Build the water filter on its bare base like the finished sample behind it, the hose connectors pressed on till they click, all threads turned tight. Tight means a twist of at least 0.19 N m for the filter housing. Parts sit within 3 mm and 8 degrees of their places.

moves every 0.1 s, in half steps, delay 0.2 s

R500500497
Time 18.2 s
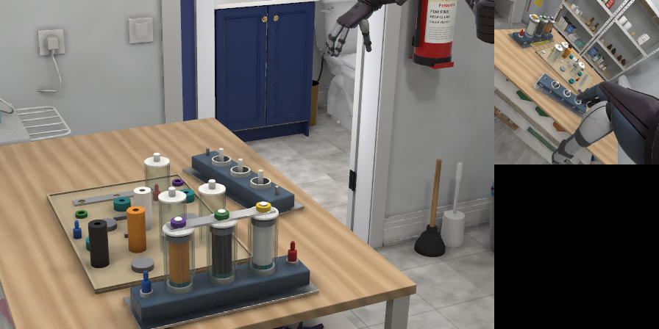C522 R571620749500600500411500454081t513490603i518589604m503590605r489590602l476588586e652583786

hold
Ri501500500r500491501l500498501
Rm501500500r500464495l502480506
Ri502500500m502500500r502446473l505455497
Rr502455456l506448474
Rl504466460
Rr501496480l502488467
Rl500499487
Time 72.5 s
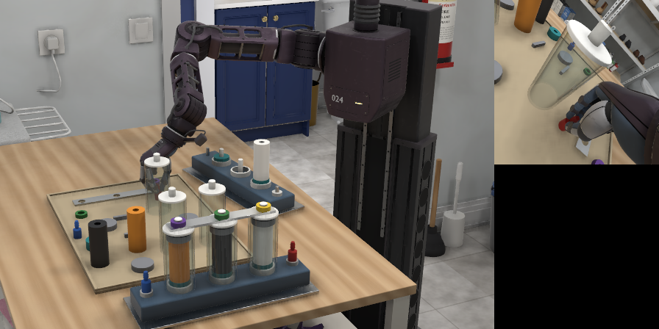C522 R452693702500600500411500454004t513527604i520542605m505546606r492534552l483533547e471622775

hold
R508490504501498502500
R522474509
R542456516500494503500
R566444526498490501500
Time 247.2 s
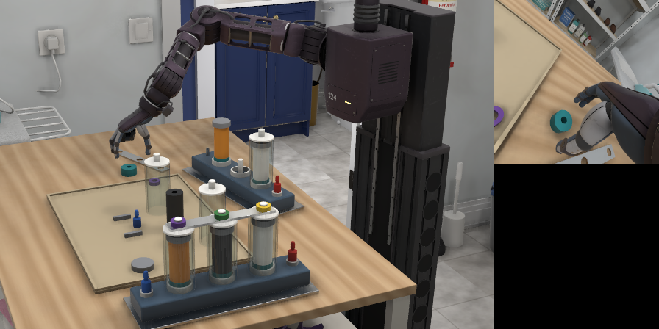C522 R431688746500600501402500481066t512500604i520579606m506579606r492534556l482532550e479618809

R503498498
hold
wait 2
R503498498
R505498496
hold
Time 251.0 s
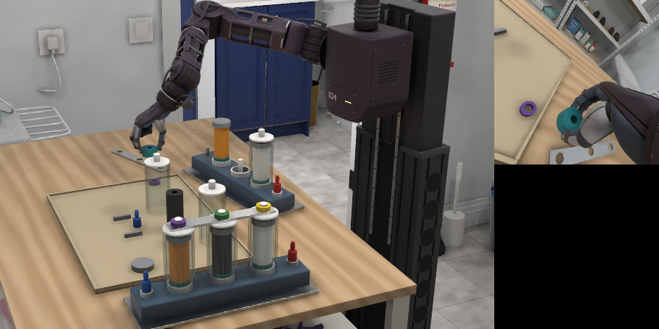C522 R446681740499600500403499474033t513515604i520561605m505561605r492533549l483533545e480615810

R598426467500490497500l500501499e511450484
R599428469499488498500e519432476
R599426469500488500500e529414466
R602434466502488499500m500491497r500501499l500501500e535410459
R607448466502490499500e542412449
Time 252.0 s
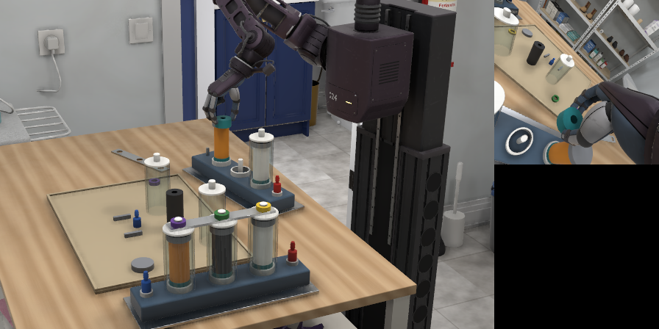C522 R494658725499600500409499458033t513515604i520561605m505561605r491535547l482535543e490586793

R530576490500496500500t501512498i500495499m500493498r500501499e489542441
R512550496t500510498i500496499m500494498
R504524499
hold
hold
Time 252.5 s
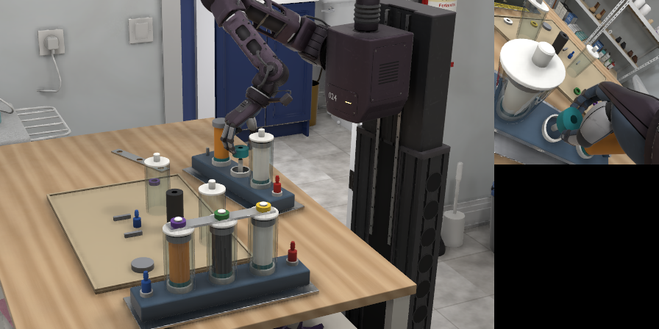C522 R502675722500600501411500454033t512515604i520561605m505561605r492536547l482535543e490591776

hold
hold
R502502499
R500506497
R502510496
R503510498
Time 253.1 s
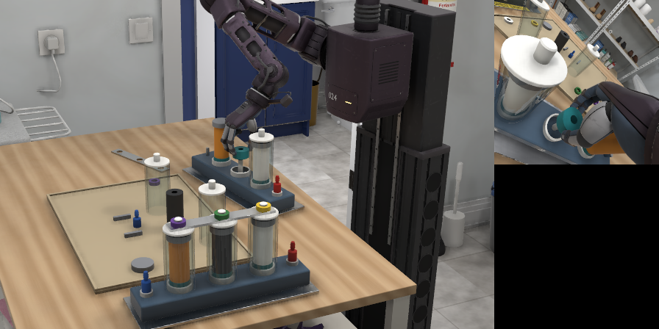C522 R502676722500600501411500454033t512515604i520561605m505561605r492536547l482535543e489592776

R502510499
R503510500
R503512500
R503512500t502511498
R502512499
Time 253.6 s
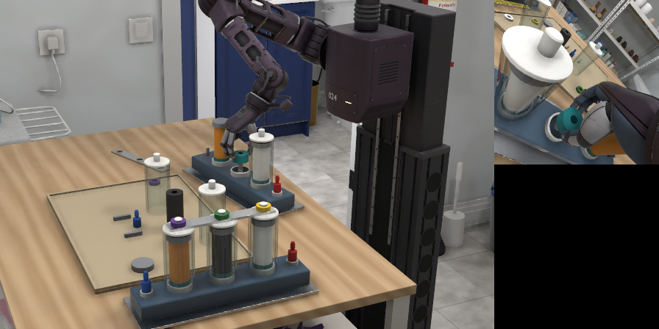C522 R502679722500600500411500454033t512515604i520561605m505561605r492536547l482535543e488594774

R502510499
R502510499
R502510499
R503512498
R503512498
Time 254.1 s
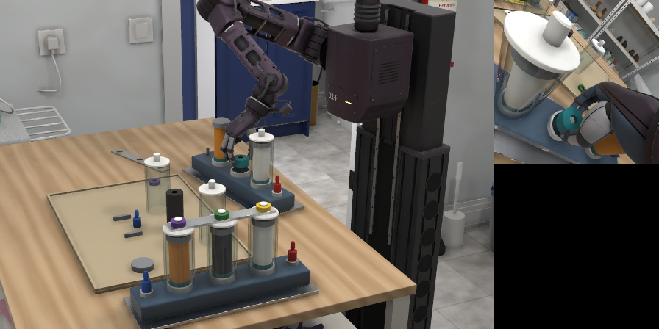C522 R502681722500600501411500454033t513515604i520561605m505561605r492536547l482535543e488596773

R504510499
R503510500t499511498
R503510500
R502512499
R502510499
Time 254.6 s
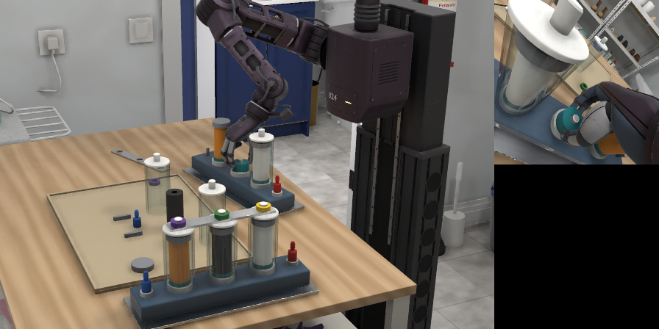C522 R502684722500600501411500454033t513515604i520561605m505561605r492536547l482535543e487599772

R502510499e501504492
hold
hold
hold
hold
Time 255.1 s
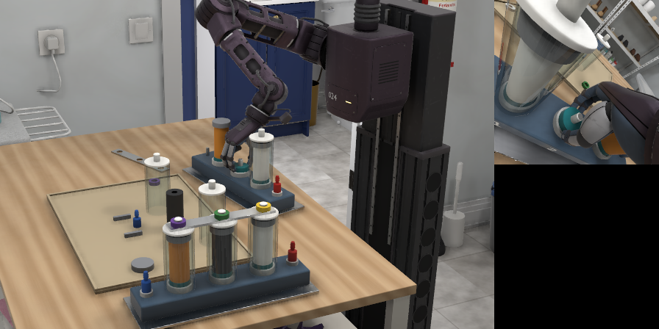C522 R502686722500600501411500454033t512515604i520561605m505561605r492536547l482535543e487600771

Rt501510499
R502502499
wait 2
Rt501509499i499497500m500496499
R503500500t500503500i500499500m500498500
Rt500499500i500501500m500501500
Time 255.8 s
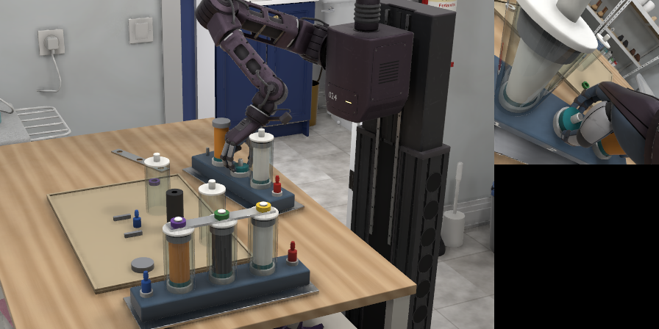C522 R502687722500600500411500454033t512515605i520560605m505560605r492536547l482535543e487600771

R502496499t500497500i500503500m500503500
R500478493t500495500i500505500m500505500
R494458485500498500500t500487500i500515500m500516500r500499503l500498502
R481446464500494500500t500490500i500513500m500513500l501498503
R469446441500490500500r500498506l500498505
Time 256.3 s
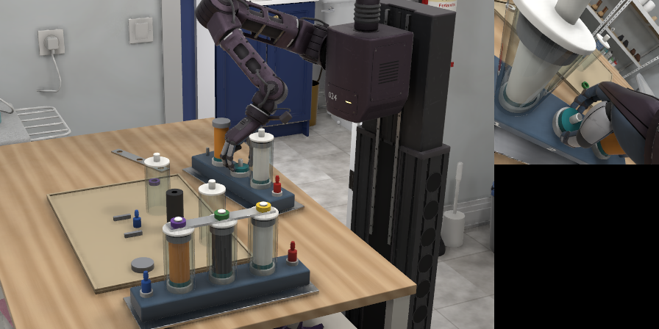C522 R502685722500600501411500454039t512512605i520563605m505563605r492536547l482535543e487599771

R455460416500486500500t500499500e513482490
R447476405498484501500r500500503l500500503e511498474
R443486400498484501500r500500503e508510464
R443488400498484501500r500500502l501500501e504524462
R442488399498484501500l501500501e494548462
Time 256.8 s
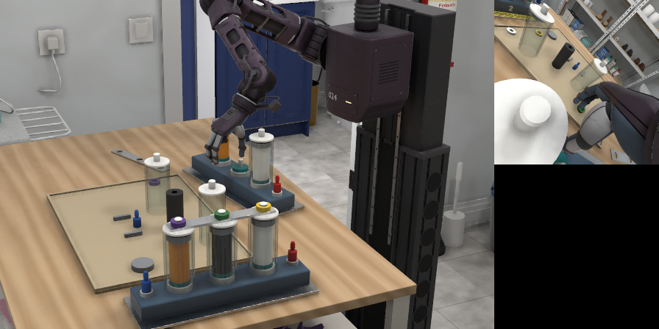C522 R493675707500600501415501447061t512502605i520576605m505576605r492534553l482533548e490594771

R443488400498482501500r500500501e487568465
R440490400500482500500l500500501e494570455
R442492401500484500500e511556442
R446492403498484501500
R452494409498486501500
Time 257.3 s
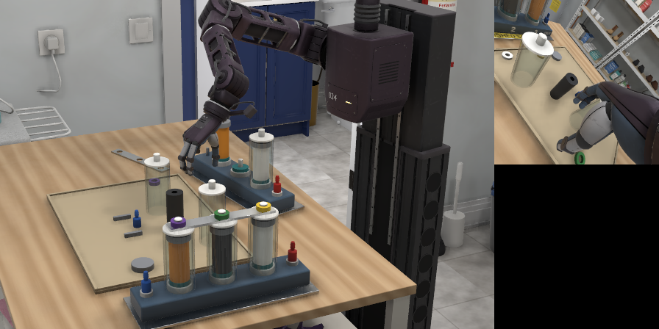C522 R479672683500600501424501435061t512502605i520576605m505576605r492534555l482533550e489605762

R461500427498488501500
R471508447498492501500
R484508472
R497506490500498503500
R502500499
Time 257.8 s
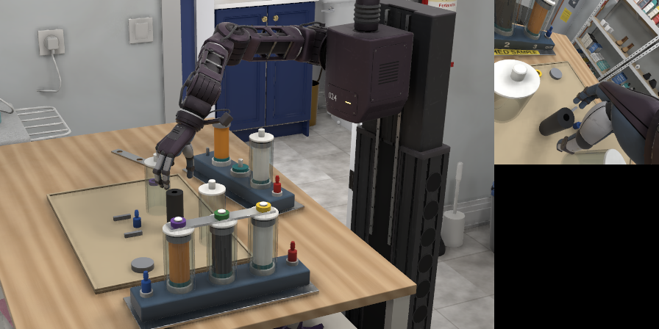C522 R467671663501600501431501428061t512502605i520576605m505576605r492534555l482533550e496617746

hold
hold
R503514500t500503500i500494500m500495500e496518501
R503528500e494532502
R503536500m500495500e496534501
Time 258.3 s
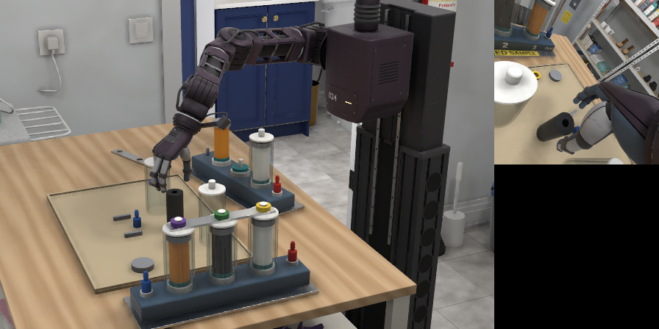C522 R466672662500600500432500427061t512502605i520576605m505576605r492534555l482533550e497619745

R501530502t500503500i500495500m500495500e498518501
R503522500i500495500m500495500
R503516500t500503500i500495500m500495500
Rt500503500i500495500m500495500
Ri500495500m500495500
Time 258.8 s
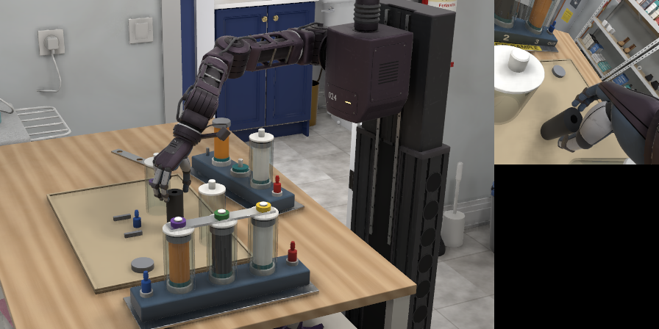C522 R466679662500600500432500427049t512506605i520568605m505569605r492534555l482533550e496624745

Rt500503500i500495500m500495500
Rt500504500i500495500m500495500
Ri500495500m500495500
Rt500505500i500495500m500495500
Rt500505500i500495500m500495500
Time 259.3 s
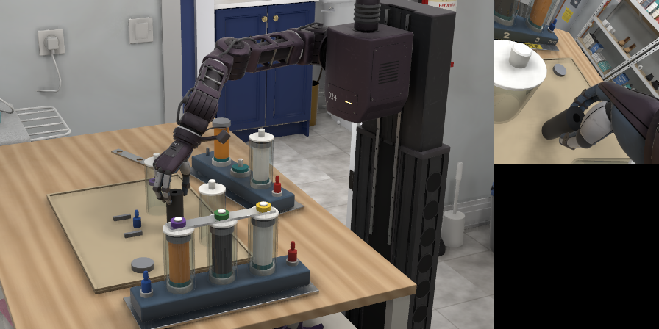C522 R466680662500600500432500427038t512510605i520561605m505561605r492534555l482533550e496625745

Rt500501500i499500500m500495500
Rt501506499i499498499m500498499
R503500500t501512498i499495499m500496498r500500498l500500498
Rt501515497i499494498l501500498
Rt500511498r500500497
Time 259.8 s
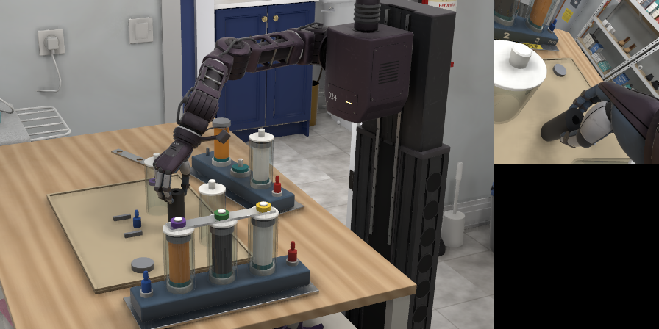C522 R466680662500600500432500427032t512512605i520557605m505557606r492534555l482533550e496625745

Rt500512498i499492498m500494498l501501498
R506490505500496500500m500493498r500500498
R513476518500492500500r500500498l500500498
R524462539500482500500t501513498r500500498l500500498
R538460564500472500500r500500498
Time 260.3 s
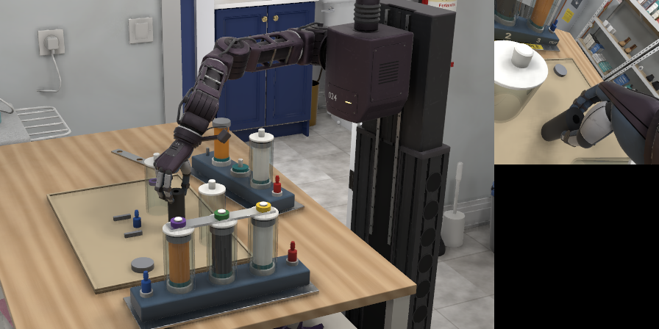C522 R467679662500600500433500426030t512514604i520557605m505557605r492534552l483534547e496625745

R551460582500462500500t501515497i499492498m500493497r500500498l500500498
R558464591499458498500t501517497i499491498m500492497r500500498
R560464595500456500500r500501498l500501498e462466606
R562464596502456499500e472464606
R562464596502454499500
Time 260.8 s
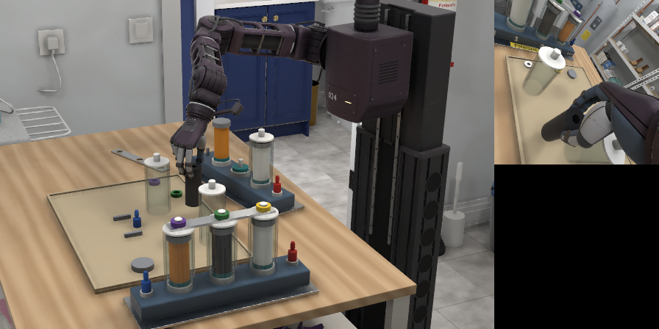C522 R477670679499600499454499411030t512514604i520556605m505556605r492534549l482533544e485615764

R562466596502454499500
R560466595500454500500r499501499l500501499
R560466595502456499500
R559466593502456499500e501490589
R558470591502458499500
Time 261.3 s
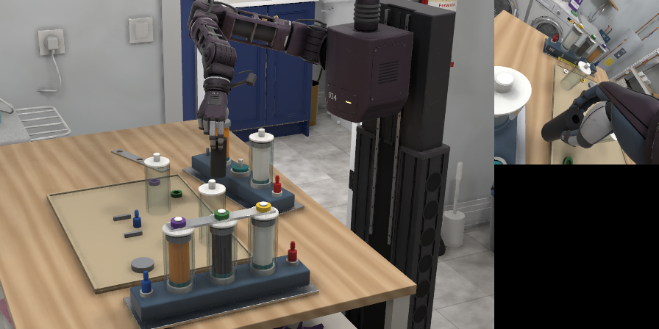C522 R491662702499600499490499401030t512514604i520556605m505556605r492535548l482535543e480610789

R549484576500464500500
R538504554502472499500
R524514532502482499500
R512510513
hold
